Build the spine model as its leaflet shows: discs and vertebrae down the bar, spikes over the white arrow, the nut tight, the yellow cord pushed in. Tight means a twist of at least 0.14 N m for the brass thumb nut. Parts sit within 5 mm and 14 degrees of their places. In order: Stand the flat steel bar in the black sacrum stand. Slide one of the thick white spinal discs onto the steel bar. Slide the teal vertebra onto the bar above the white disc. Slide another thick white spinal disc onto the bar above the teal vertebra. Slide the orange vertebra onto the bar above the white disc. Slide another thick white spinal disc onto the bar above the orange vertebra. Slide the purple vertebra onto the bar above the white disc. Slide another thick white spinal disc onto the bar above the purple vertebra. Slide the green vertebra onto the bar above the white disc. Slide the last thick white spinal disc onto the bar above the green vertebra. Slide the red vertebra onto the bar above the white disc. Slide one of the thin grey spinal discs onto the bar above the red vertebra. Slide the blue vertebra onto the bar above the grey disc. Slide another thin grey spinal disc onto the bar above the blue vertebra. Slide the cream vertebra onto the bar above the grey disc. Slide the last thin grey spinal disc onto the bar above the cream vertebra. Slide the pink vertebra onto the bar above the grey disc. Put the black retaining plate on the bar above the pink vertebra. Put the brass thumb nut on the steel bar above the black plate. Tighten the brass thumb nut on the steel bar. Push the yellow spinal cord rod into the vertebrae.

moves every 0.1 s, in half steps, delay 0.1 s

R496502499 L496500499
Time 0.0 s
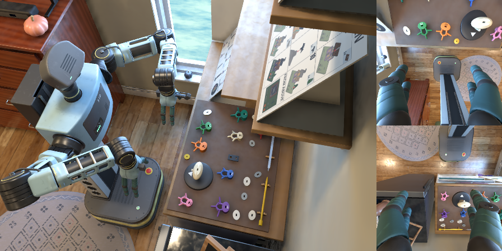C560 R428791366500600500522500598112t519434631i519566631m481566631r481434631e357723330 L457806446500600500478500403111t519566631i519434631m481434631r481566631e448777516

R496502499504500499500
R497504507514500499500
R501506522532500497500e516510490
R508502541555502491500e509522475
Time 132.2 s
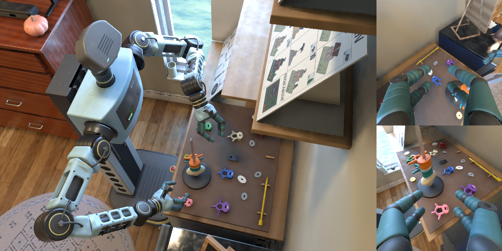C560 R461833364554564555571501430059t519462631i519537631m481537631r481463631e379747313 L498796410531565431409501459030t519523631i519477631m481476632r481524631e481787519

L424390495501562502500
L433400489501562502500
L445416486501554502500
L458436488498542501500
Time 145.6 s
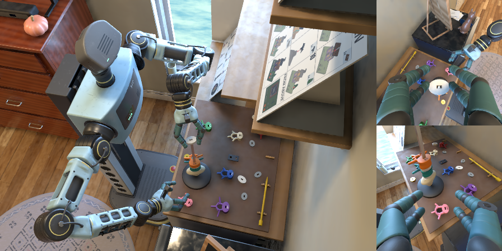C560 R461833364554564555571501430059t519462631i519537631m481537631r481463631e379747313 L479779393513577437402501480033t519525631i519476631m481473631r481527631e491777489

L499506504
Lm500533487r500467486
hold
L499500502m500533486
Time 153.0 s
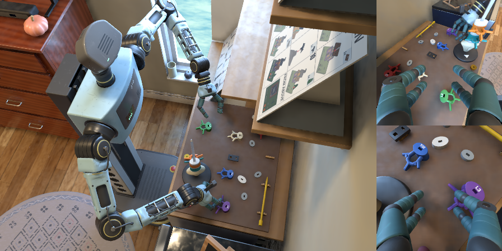C560 R496866372543587526551500414056t519464631i519536631m481536631r481464631e406799326 L500831456521564426404501473049t519533631i519467631m481467631r481533631e451767556

R526500530
R530500527
R532498521
R535498516
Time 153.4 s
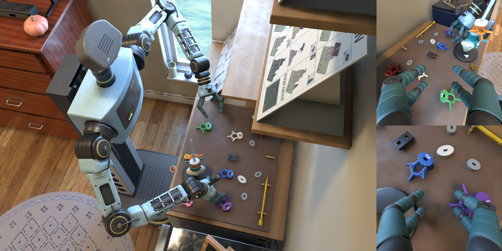C560 R501867377543587526551500414056t519464631i519536631m481536631r481464631e411802330 L500831456521564426404501473049t519533631i519467631m481467631r481533631e451767556

R537498509
R538498504
R538498496
R539498490
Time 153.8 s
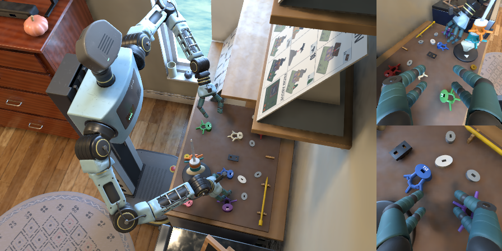C560 R508867379543587526551500414056t519464631i519536631m481536631r481464631e417804334 L500832456521564426404501473049t519533631i519467631m481467631r481533631e451767556

R535498483
R532498479
R522498482
R515498486
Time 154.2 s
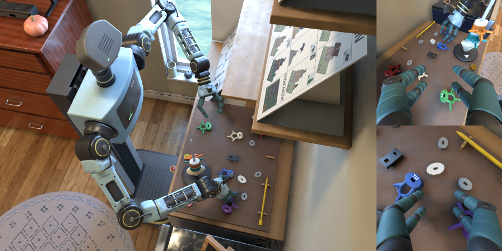C560 R514867376543587526551500414056t519464631i519536631m481536631r481464631e421803335 L500832456521564426404501473049t519533631i519467631m481467631r481533631e451767556

R505496495
R500490500
R495470503
R494450500501502498500
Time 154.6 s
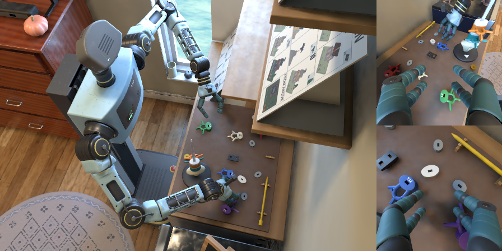C560 R516865375543587526551500414056t519464631i519536631m481536631r481464631e421803335 L500832456521564426404501473049t519533631i519467631m481467631r481533631e451767556

R485446473508506483500e461480461
R475454444518508466500e423474444
R468466424523510455500
R467476420527510452500
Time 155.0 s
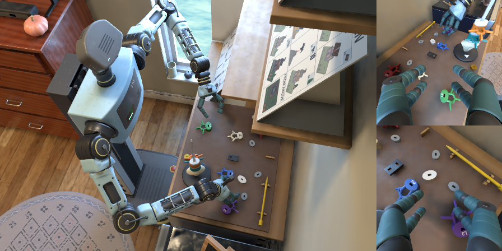C560 R513857370554579529548499412056t519464631i519536631m481536631r481464631e410799327 L500832456521564426404501473049t519533631i519467631m481467631r481533631e451767556

R472484431520508460500
R480488447515506469500
R490492470508504483500
hold
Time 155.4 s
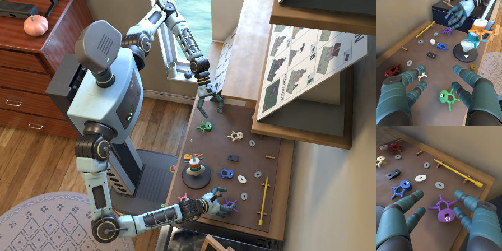C560 R510853359571561535544499410056t519464631i519536631m481536631r481464631e400794322 L500831455521564426404501473049t519533631i519467631m481467631r481533631e451767556

R497500497501502498500
hold
hold
R498500501500496500500
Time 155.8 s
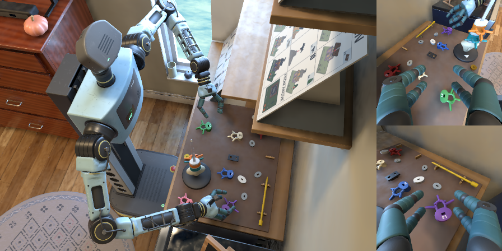C560 R509853358573559534543499410056t519464631i519536631m481536631r481464631e399794321 L500831456521564426404501473049t519533631i519467631m481467631r481533631e451767556

R499502498500490500500
R502504493500484500500
R506504492500478500500
R506504492500474500500
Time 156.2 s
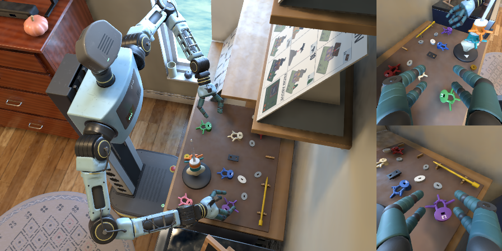C560 R510854357570559539549499413056t519464631i519536631m481536631r481464631e401793321 L500831456521564426404501473049t519533631i519467631m481467631r481533631e451767556

R506504492500474500500
R503512495501476498500
R501524498499482498500
R499536498500490500500
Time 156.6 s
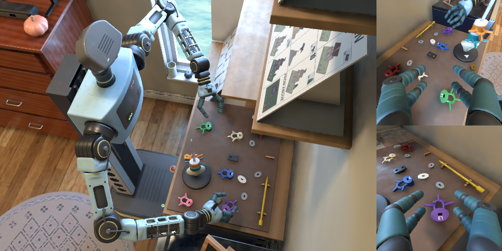C560 R511856356564559550562500421056t519464631i519536631m481536631r481464631e404797324 L500831456521564426404501473049t519533631i519467631m481467631r481533631e451767556

R499544498
R499540498
R498530501
hold
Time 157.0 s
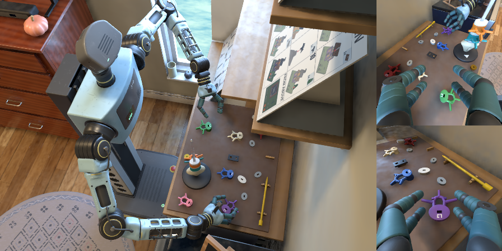C560 R511863356562559552564500423056t519464631i519536631m481536631r481464631e406801327 L500831456521564426404501473049t519533631i519467631m481467631r481533631e451767556

hold
hold
R498500501
hold
Rt500506500i500494500m500494500r500506500
